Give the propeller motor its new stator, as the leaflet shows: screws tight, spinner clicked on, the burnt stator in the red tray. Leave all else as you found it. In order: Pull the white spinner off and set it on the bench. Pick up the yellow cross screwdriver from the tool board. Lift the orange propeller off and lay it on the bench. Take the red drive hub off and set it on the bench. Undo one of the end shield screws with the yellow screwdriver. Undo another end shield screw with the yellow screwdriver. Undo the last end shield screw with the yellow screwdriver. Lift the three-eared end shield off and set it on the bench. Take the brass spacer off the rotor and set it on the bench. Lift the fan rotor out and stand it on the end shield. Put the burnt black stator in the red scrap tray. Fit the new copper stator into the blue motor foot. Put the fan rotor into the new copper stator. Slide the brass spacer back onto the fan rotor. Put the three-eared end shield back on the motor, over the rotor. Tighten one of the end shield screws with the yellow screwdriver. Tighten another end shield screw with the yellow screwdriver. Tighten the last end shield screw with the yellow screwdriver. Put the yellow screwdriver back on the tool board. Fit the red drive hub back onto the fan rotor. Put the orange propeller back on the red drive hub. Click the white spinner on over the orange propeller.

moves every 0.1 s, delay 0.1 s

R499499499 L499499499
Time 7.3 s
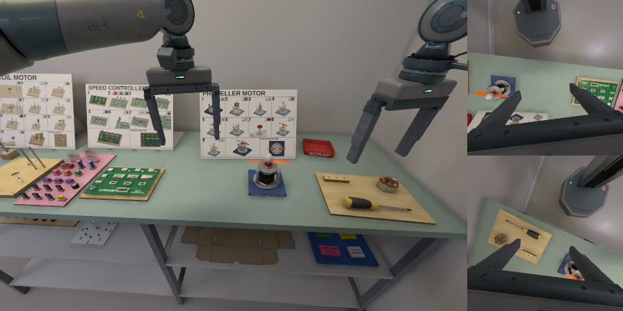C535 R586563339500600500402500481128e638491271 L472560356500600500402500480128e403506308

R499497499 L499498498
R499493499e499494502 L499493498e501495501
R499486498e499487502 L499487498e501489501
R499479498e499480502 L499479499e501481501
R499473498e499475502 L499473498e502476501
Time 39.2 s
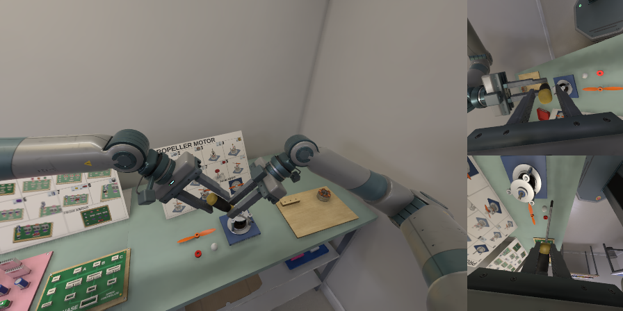C535 R497611338431571486520499402026e617596322 L492602337564575513426566485055e369544299

L508508500500500500460
L502503499500500500460
L500501499500500500460
L500499499500500500490
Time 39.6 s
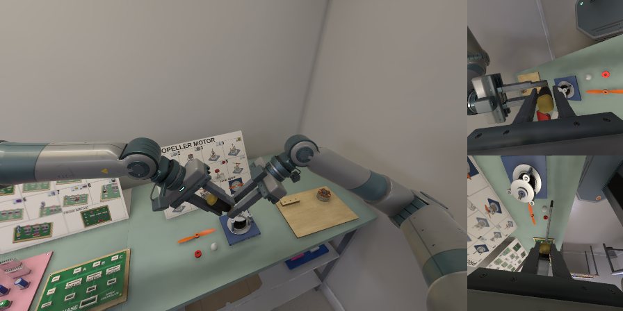C535 R497611338431571486520499402027e617596322 L496606337564575513426566485029e372547302

L500499499500500500490
L500499499500500500490
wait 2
R499499498501500500530
hold
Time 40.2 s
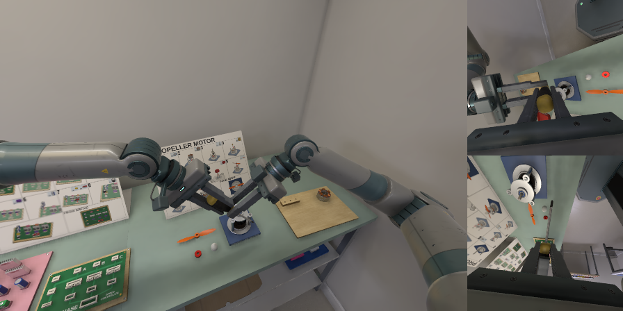C535 R497611338431571486520499402026e617596322 L496606338565575513426566485029e372547302

hold
R500499499
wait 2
R504495500
R518481503
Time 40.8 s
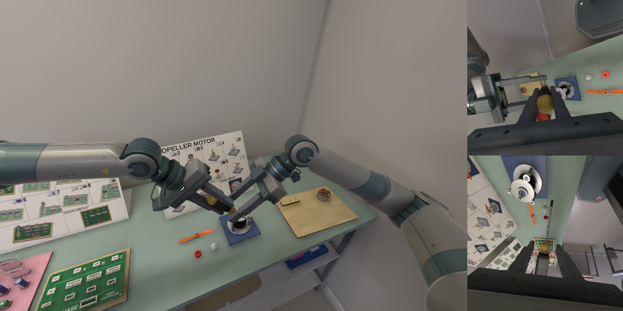C535 R497611338431571486520500402056e617596322 L496606338565575513426566485029e372547302

R533468506500501499500 L499496498502503503500
R546463508500502497500 L498485498507513512500
R551471507500503493500 L497476499511524522500
R553489507500505488500 L499473505513532528500
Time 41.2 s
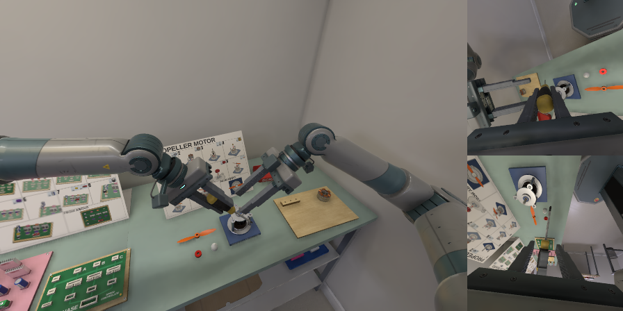C535 R507602340432572487518500402056e624590320 L495604338561579512421561493029e373545303

R552506506500507483500 L502477511511537531500e559452528
R551518506500508480500 L505485520509539531500e570461531
R550523505501509478500 L507491527507541531500e577470531
R551524504501509477500 L509498531505541530500e584479530
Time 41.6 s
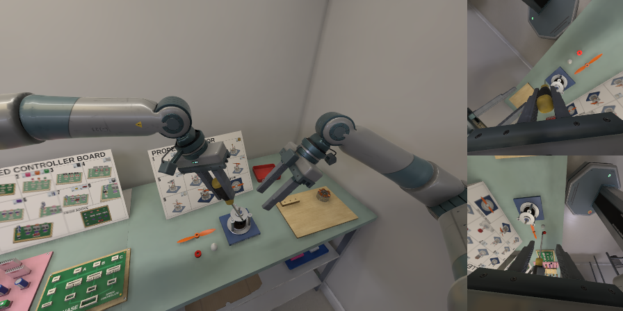C535 R523604342445583492511497401056e631582316 L496598342534594503411531534029e389530311

R551523504501509477500 L509504532504539528500
R551523503501509477500 L508515526503531523500
R551522503501509477500 L505524519503522517500
R551522503501510477500 L501527510503513510500
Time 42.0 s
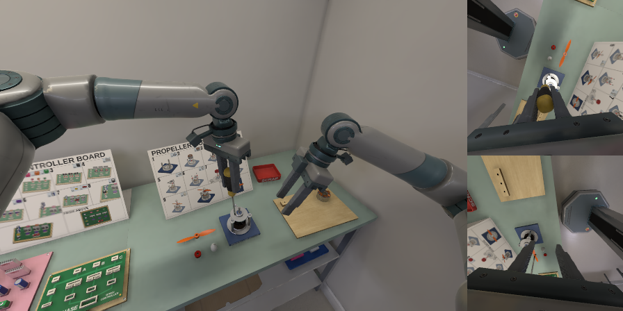C535 R540612344466594497500497400056e634578313 L499601352506600498427505568029e414525319

R550522503501510477500 L499523504
R551521503501510477500
R547519503500508479500 L499506499
R533512502500506485500
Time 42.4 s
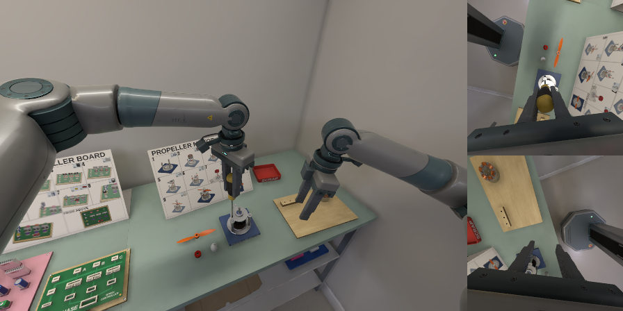C535 R556619345490599500488499401056e637576311 L499608354500600500432500574029e421528322

hold
hold
hold
hold
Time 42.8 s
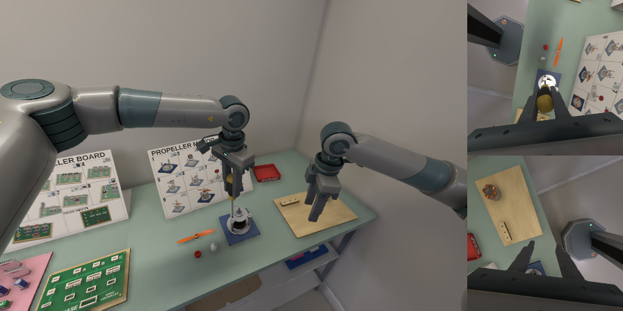C535 R563622345500600500484499401056e637576311 L499608354500600500432499574029e421529322

hold
L499504498500514500500
L499508498500526500500
L499512498500525500500
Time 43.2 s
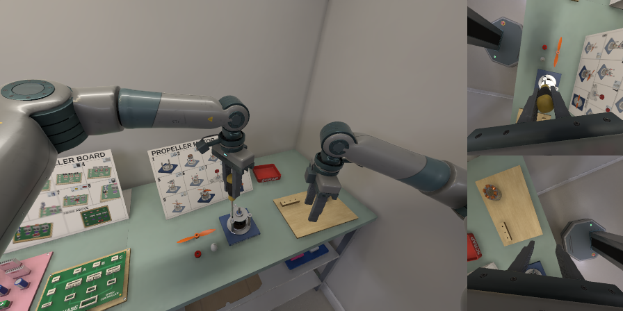C535 R563622345500600500484500401056e637576311 L499609354500600500438500578029e421529322

L499511499500516499500
L499508499
hold
hold
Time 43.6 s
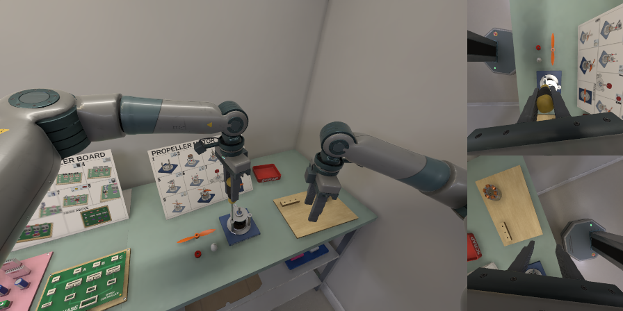C535 R563622346500600500484500401056e637576311 L499612354500600500453500588029e420533323

L499503498500500500500
hold
hold
L500503498500477500500e504497500
L500503498500454500500
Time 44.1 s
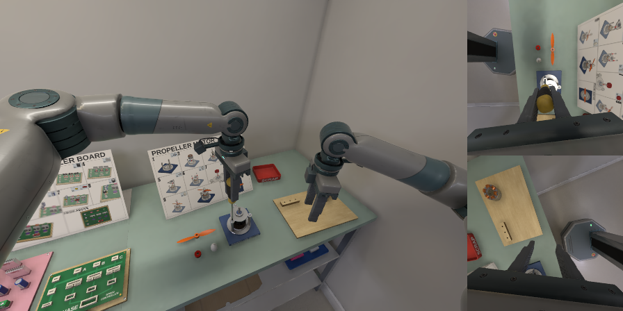C535 R563622346500600500484500401056e637576311 L499612354500600500453500588029e420533323

L500503498500436500500
R500499499 L500503499500428500500e507488498
L500503499499426500500
L500503499500425500500
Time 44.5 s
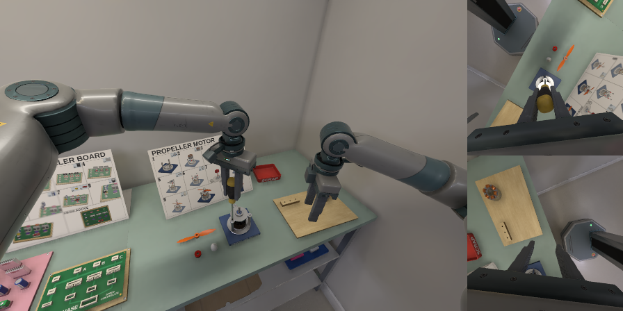C535 R563622346500600500484500401056e637576312 L499611354500600500408500540029e421529322

L500503499500425500500e508486497
L500503499500425500500
L500502499500425500500
L500502499500425500500e510484496
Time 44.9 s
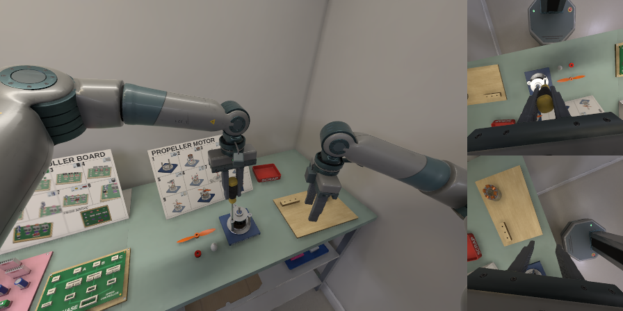C535 R563622346500600500484500401056e637575311 L499611354500600500408499460029e424524321

L500502499500425500500
L500502499500425500500
L499502499500425500500e511482495
L499502500500425500500
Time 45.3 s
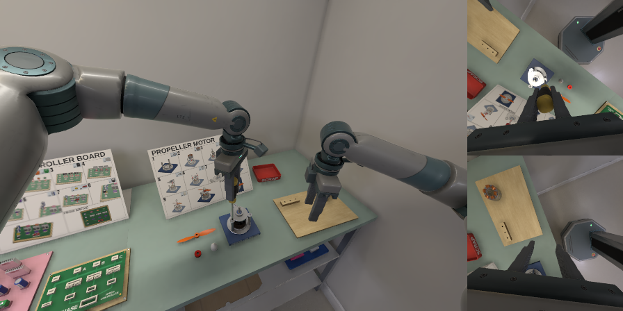C535 R563622346500600500484500401056e637575311 L500611354500600499467499406029e426518319

L499502499500425500500
L499502499500425500500e516480493
L499502499500425500500
L499502499500426500500
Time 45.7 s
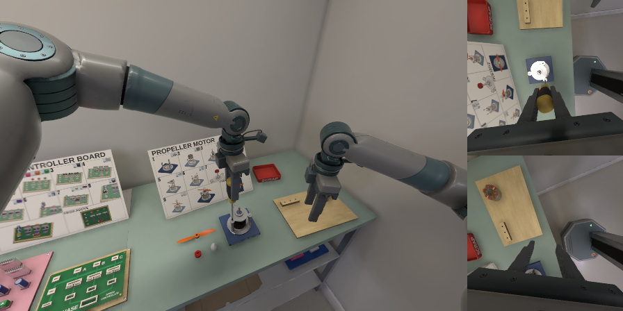C535 R563622346500600500484500401056e637576311 L499612355500600499547499412029e430512317

L499502499500426500500
L499502498500426500500e524478489
L499502498500425500500
L499502498500425501500
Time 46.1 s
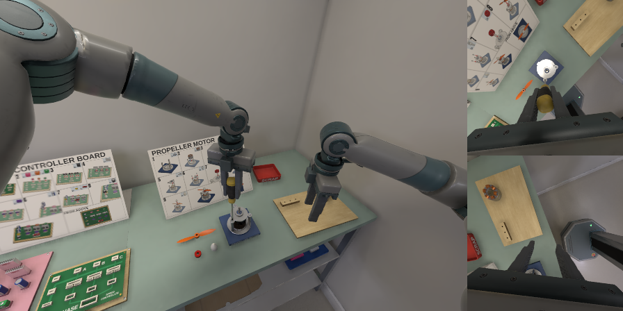C535 R563622346500600500484500401056e637576311 L499612355501600499597499474029e435504314

L499502498500425501500
L499501498500429501500
L499498498500448500500
L499496498500474500500e504497498
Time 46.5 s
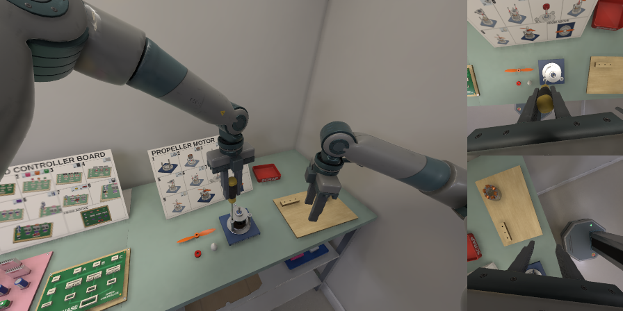C535 R563622346500600500484500401056e637576311 L499611355501600499586500551029e444497309

L499495498500512500500e479516511
L499495499500543500500e465527518
L499497499500564499500
L499498500501573499500
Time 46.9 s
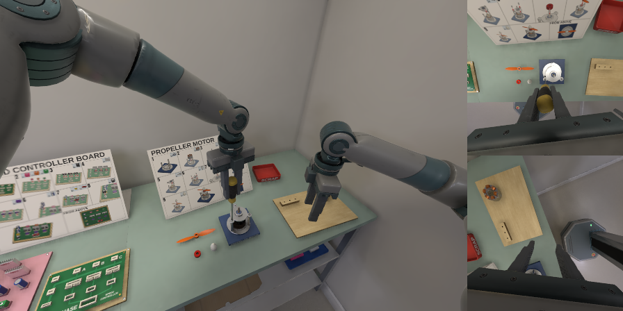C535 R563622346500600500484500401056e637575311 L499610354500600499592500540029e441498310

L500498500501577499500
L501498499501578499500
L501499499500578499500e483529513
L500499499500578500500
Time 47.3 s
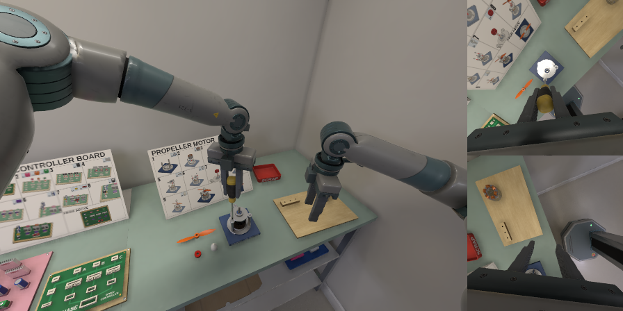C535 R563622345500600500484500401056e637575311 L499610354501600500590499457029e432507315

L500499498500579500500
L500499498501579500500
L499499498500579499500e490524508
L499499498500579499500
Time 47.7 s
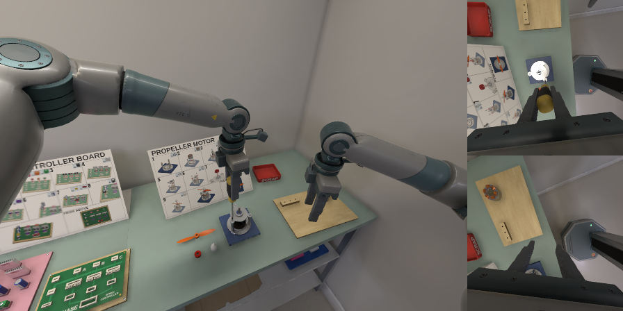C535 R563622345500600500484500401056e637575311 L500610354500600500525500403029e427515318

L499499497500578500500
L500499497500578500500
L499499497501578500500
L499500498500579500500e495520505
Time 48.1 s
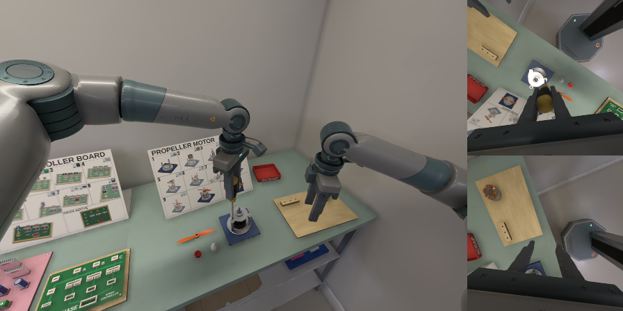C535 R563622345500600500484500401056e637575311 L500610354500600499442499418029e424522320

L498499498500579500500
L498499498500579500500
L498499498500579500500e496517504
L498499498500579500500
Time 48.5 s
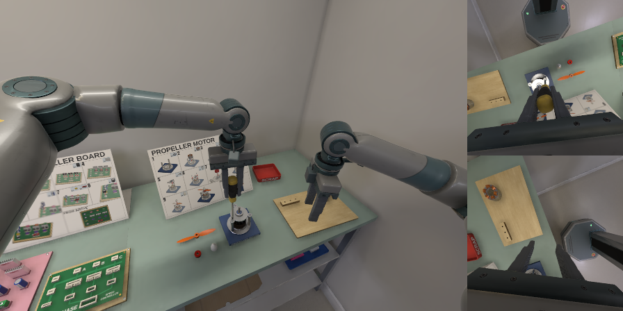C535 R563622345500600500484500401056e637575311 L499610354500600499400500492029e422528322

L498499499501578499500
L498500499500574500500
L498502499501554500500
L499505498500531500500e502508502
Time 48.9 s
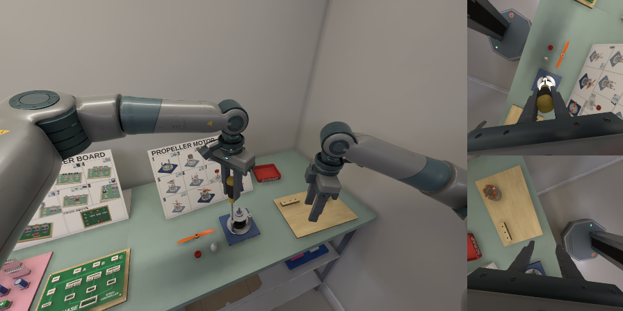C535 R563622345500600500484500401056e637576311 L499611354500600500428500569029e420533323

hold
L500503498
hold
hold
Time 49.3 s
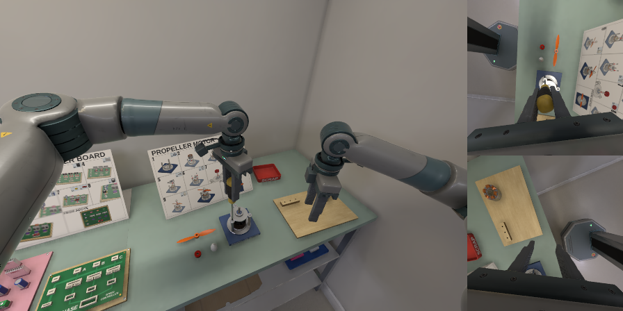C535 R563622345500600500484500401056e637575311 L499612354500600500442500581029e420535323

hold
L499502498500476500500
L500502498500451500500
L500501498500432500500e505491499
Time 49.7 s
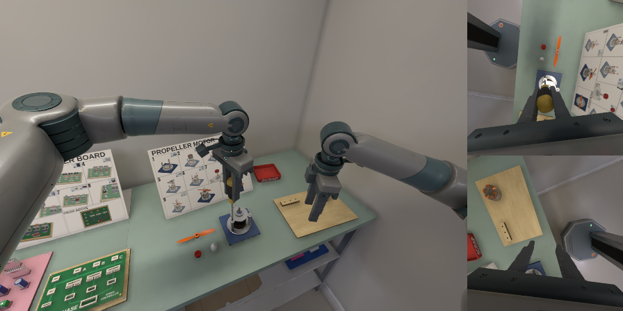C535 R563622346500600500484500401056e637575311 L499611354500600500433500574029e420534323

L500501499500424500500
L500502499500421500500
L500502499500420500500e507487498
L500502499500420500500
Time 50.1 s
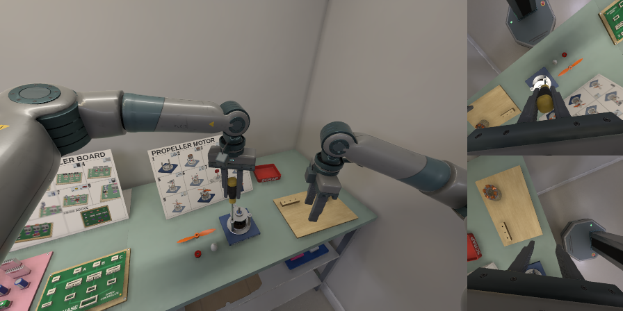C535 R563622346500600500484500401056e637576311 L499611354499600500400499502029e421531323

L500502499500420500500
L500501500500420500500e507486497
L500501500500420500500
L499501500500420500500e508483496
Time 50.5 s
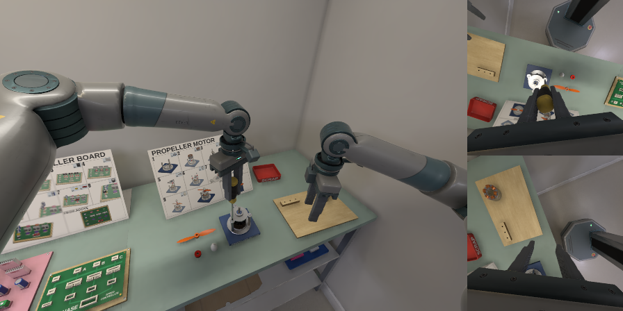C535 R563622346500600500484500401056e637576311 L500611354500600499434499425029e423526322

L499501499501420500500
L499501499501420500500
L499501499501420500500e511480494
L499501500500420500500
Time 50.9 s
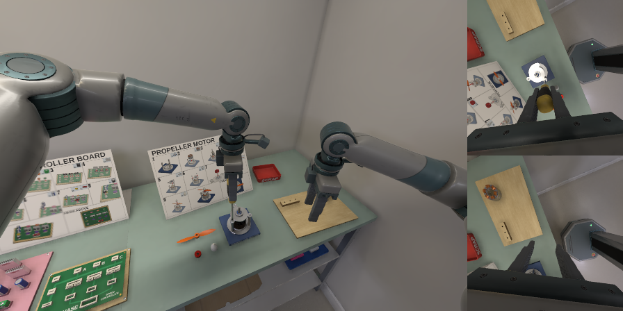C535 R563622346500600500484500401056e637576311 L500612354500600499516499401029e425520320

L499501500500420500500
L498501499500420500500e516478492
L498501499500420500500
L498501498501420500500
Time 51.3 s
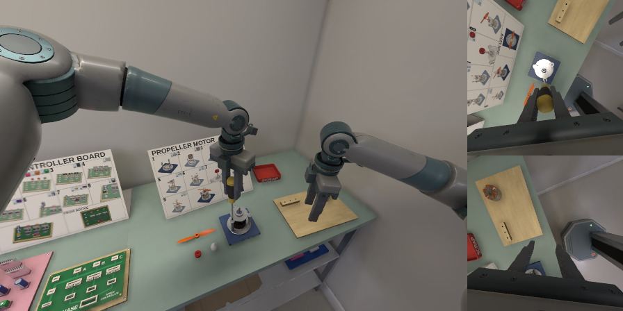C535 R563622346500600500484500401056e637575311 L499611355501600499586499448029e429513317

L498501498500420501500
L499501498500420501500e527475488
L499501498500424501500
L499498498500444501500
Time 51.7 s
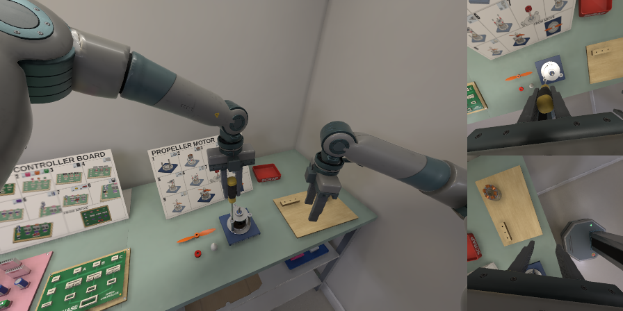C535 R563622346500600500484500401056e637575311 L499611355501600499595499533029e435504314

L499495498500471500500
L499495498500510500500
L499495499500543500500
L499497499500565500500
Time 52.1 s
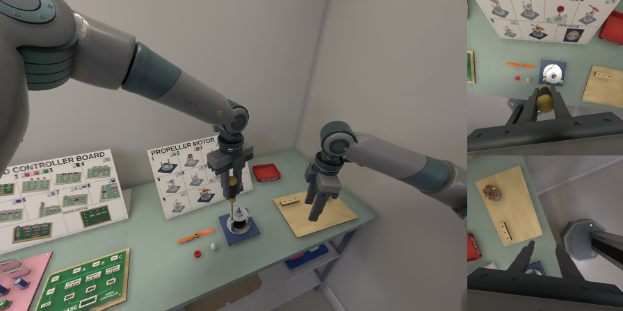C535 R563622346500600500484500401056e637575311 L499610354500600500584500555029e439499311

L500498499500574499500
L500498500500577499500e480528514
L501499499500578499500
L500499499501578499500
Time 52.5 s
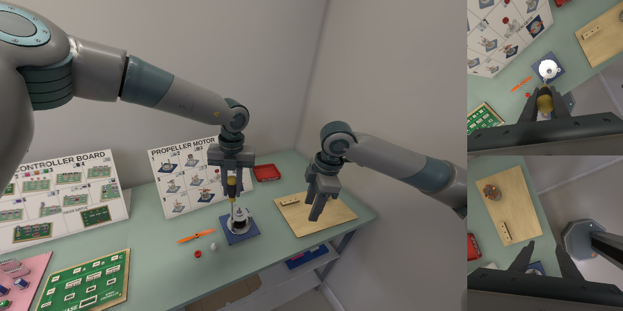C535 R563622345500600500484500401056e637575311 L499610354500600499597499478029e432507315

L500499498501578499500
L500499498501578499500e489525509
L499499498500579500500
L500499498500579500500
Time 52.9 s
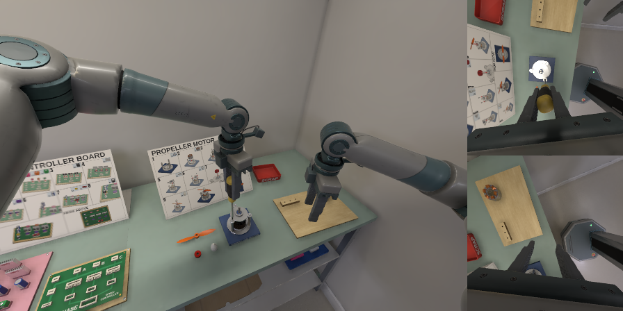C535 R563622345500600500484500401056e637575311 L499610354501600500546499411029e427515318

L500499498500579500500
L500499498500578500500e494522507
L499499498500578499500
L499499497500579500500
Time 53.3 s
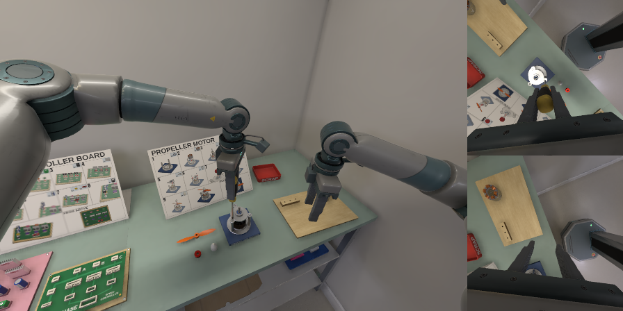C535 R563622345500600500484500401056e637575311 L500610354500600499461499408029e424522320

L498499497500579500500e497519505
L499499497501579500500
L498499498501579500500
L498499498500578500500e496516503
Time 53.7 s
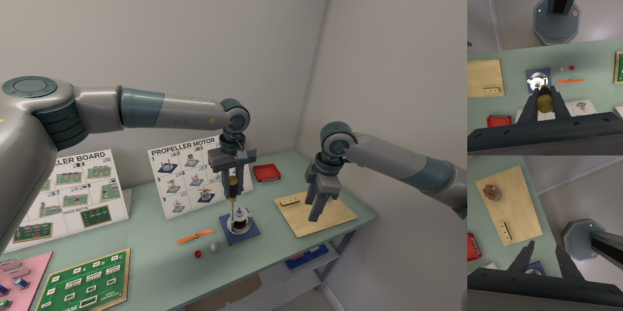C535 R563622345500600500484500401056e637575311 L500610354500600500404500471029e422528322

L498499499500578500500
L498499499500577500500
L498499499500574500500e499514503
L498502499500555500500
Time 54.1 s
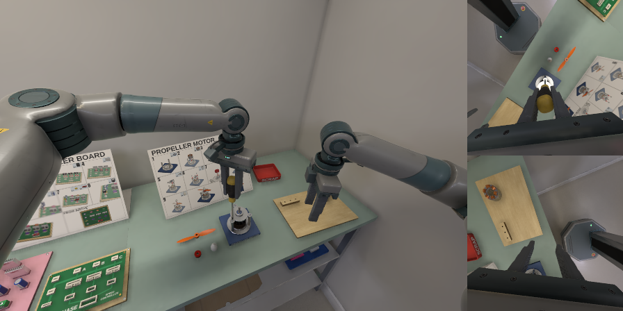C535 R563622345500600500484500401056e637575311 L499610354500600500415500553029e420533323

L499505498500532500500
L499505499
hold
hold
